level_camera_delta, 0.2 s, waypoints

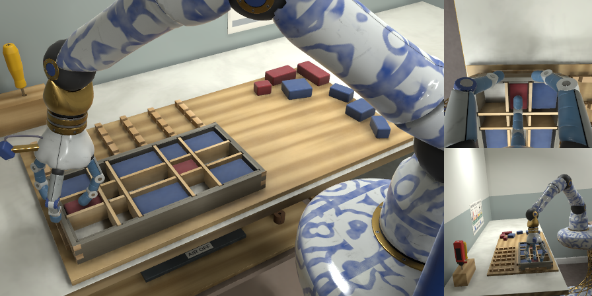R -272 558 585, -21 97 -12, -1 12 99, 55, tips 0 -35 146, 30 18 146, -31 18 146. Base. Camera 1427, 0 60 80, 100 0 0

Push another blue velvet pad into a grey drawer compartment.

R503484503500500500514t500491500i508505500m492505500
